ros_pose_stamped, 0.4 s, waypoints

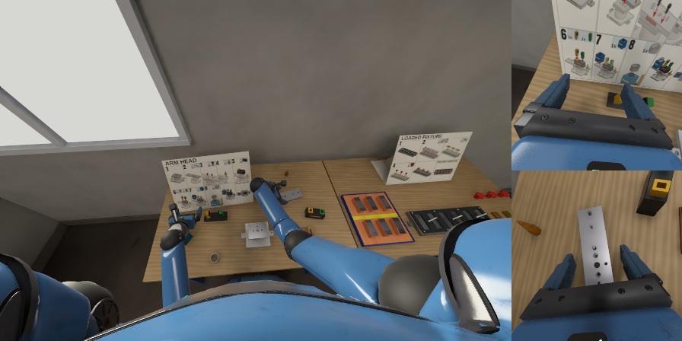R 551 -180 51, 15 -61 -78, -97 -25 0, 82. L 456 288 127, 77 7 -64, 6 -100 -4, 94. Base. Camera 104 -5 889, 60 -4 -80, -7 -100 0
right_pose: {position: {x: 0.5511, y: -0.1796, z: 0.0515}, orientation: {x: 0.743, y: -0.579, z: 0.264, w: 0.206}}
right_gripper: {position: 0.0820}
left_pose: {position: {x: 0.4561, y: 0.2876, z: 0.1275}, orientation: {x: -0.905, y: -0.017, z: -0.424, w: 0.032}}
left_gripper: {position: 0.0940}
base: {forward: 0.0000, left: 0.0000, turn_left: 0.000}

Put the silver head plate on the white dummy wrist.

right_pose: {position: {x: 0.5565, y: -0.1839, z: 0.0207}, orientation: {x: 0.743, y: -0.579, z: 0.264, w: 0.206}}
left_pose: {position: {x: 0.4562, y: 0.2877, z: 0.1274}, orientation: {x: -0.905, y: -0.017, z: -0.424, w: 0.032}}
base: {forward: -0.0001, left: -0.0001, turn_left: 0.000}
